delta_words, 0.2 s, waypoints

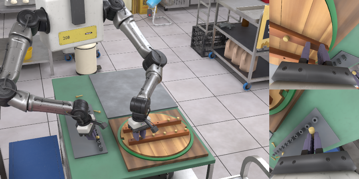R -187 1056 1347, 25 96 14, -23 20 -95, 6. L 37 1059 1361, 1 100 1, -85 1 -52, 24. Base. Camera 1982, 1 51 86, 100 -1 0

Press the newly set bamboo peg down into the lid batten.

R right 37 up 12 away 23 tipnear 1 ccw 20 tipright 16 close 5 L left 2 up 3 away 2 tipleft 1 close 1 B500500500
